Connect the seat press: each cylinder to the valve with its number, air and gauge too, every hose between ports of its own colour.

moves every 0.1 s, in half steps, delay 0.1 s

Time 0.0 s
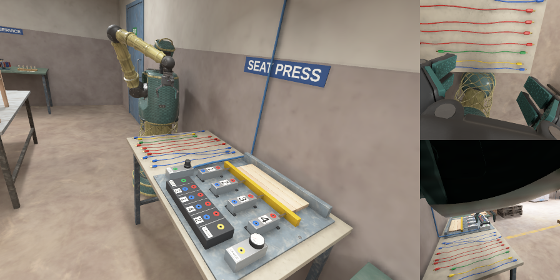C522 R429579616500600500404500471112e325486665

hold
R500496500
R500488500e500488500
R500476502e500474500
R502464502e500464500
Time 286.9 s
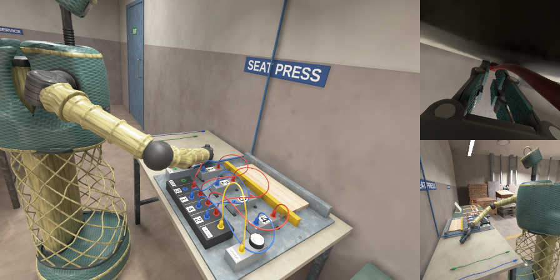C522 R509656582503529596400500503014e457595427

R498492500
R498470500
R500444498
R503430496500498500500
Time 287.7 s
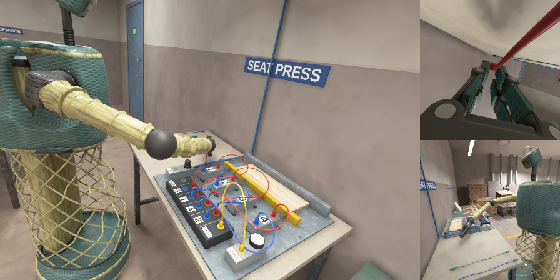C522 R509639581502529596400499502014e460581424

hold
hold
hold
R504470488492500501500
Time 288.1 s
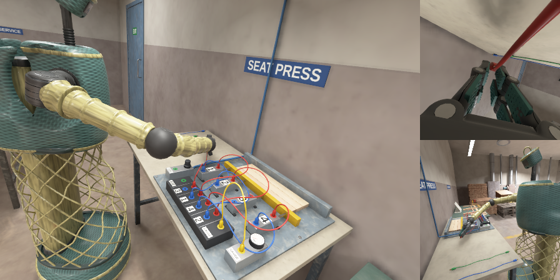C522 R509638581502529596400499502014e460580423

R510442475486500502500e514398488
R513422464482500501500e512372486
R515420456480498501500
R523420443476498500500
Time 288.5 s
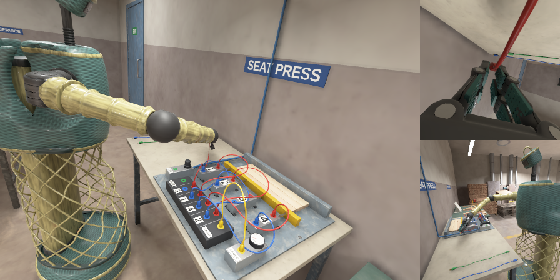C522 R511625575502538592400499503014e462562421

R526426431474498500500
R530432422473498502500
R533438414471498502500e474364500
R536448410469498502500e471380504
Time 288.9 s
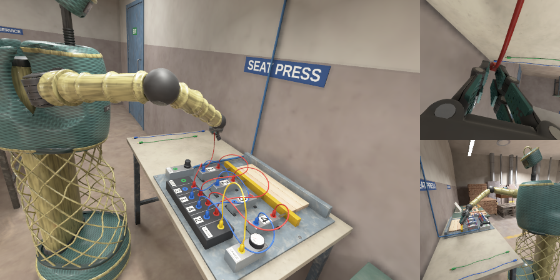C522 R518610559501555584400499502014e460529419

R536454404469498502500
R536458404470498500500
R536462404468498499500
R539462403465498501500e472420524
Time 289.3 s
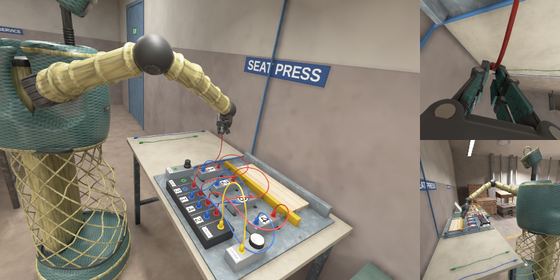C522 R526600537500572570400499501014e453506419

R536464404465498501500
R537464402467498501500
R537462402467498501500
R537462402465498501500e484456528
